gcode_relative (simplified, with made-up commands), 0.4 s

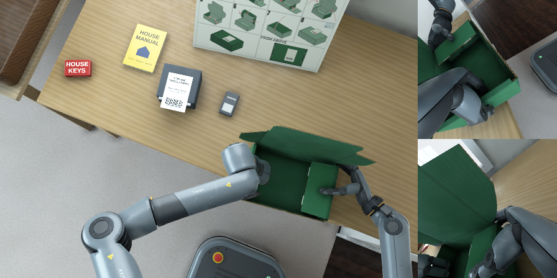R 568 -46 830, -15 96 -24, 96 9 -26, 96, tips 18 -7 123, 29 106 123, 6 107 124, -18 107 121. L 480 169 798, -4 26 -96, -16 95 26, 4, tips 16 -36 122, 24 -56 122, 6 -58 121, -14 -59 119. Base. Camera 378 253 1888, 15 6 -99, 37 -93 0

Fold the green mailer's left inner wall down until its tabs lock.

T1 G91 G1 X0.3 Y0.1 Z0.0
T2 G91 G1 X-0.1 Y-0.2 Z-1.9 A3.6 B0.5 C0.0 S0.4
